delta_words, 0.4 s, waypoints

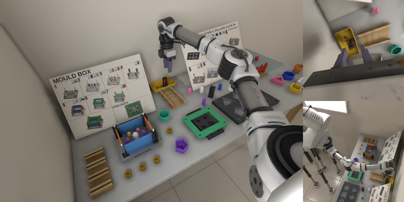R 42 455 760, -1 100 0, 33 1 -94, 42. Base. Camera 597, -7 67 74, 99 11 0

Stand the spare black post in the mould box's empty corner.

R right 80 up 10 near 92 cw 21 B500500500
